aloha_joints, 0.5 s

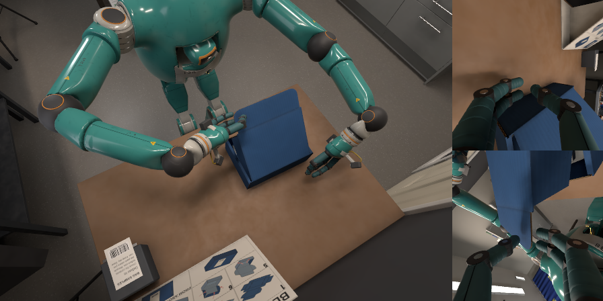R joints 108 66 -78 88 -15 67 -35, 486 -32 232, -35 86 -38, -61 -52 -60, 25, tips 0 -21 145, 12 22 146, -12 21 146. L joints 93 45 -47 44 -73 76 -85, 700 147 79, 12 -66 -74, -16 -75 64, 11, tips 0 13 146, 12 -15 147, -12 -14 147. Torso joints 400. Base. Camera 780 -229 808, -35 20 -92, 47 89 1
[1.622, 0.788, -0.818, 0.770, -1.266, 1.335, -1.479, 0.08, 0.000, 0.013, 0.146, 0.012, -0.015, 0.147, -0.012, -0.014, 0.147, 1.882, 1.150, -1.369, 1.535, -0.267, 1.165, -0.613, 0.20, 0.000, -0.021, 0.145, 0.012, 0.022, 0.146, -0.012, 0.021, 0.146, 0.400, 0.000, 0.000, 0.000]

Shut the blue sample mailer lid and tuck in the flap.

[1.625, 0.674, -0.864, 0.845, -1.301, 1.245, -1.317, 0.00, 0.000, 0.005, 0.146, 0.012, -0.006, 0.147, -0.012, -0.005, 0.147, 1.883, 1.151, -1.369, 1.541, -0.269, 1.157, -0.610, 0.07, 0.000, -0.012, 0.145, 0.012, 0.014, 0.146, -0.012, 0.012, 0.146, 0.400, 0.000, 0.000, 0.000]
